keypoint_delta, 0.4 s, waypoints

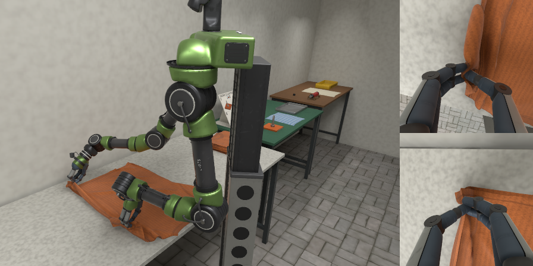R -631 805 1326, -41 91 -1, 41 20 89, 0, tips 0 -1 140, 12 1 142, -12 7 144. L -267 803 1000, -20 98 1, 50 9 86, 0, tips 0 5 140, 12 -7 144, -12 -8 143. Base. Camera 1670, 1 36 93, 100 -3 0

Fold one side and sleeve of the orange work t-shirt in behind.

R515499524498497490498499489t500519487i500484491m500480490 L528491534490498494491497494t500480488i500518491m500517492 B500500500
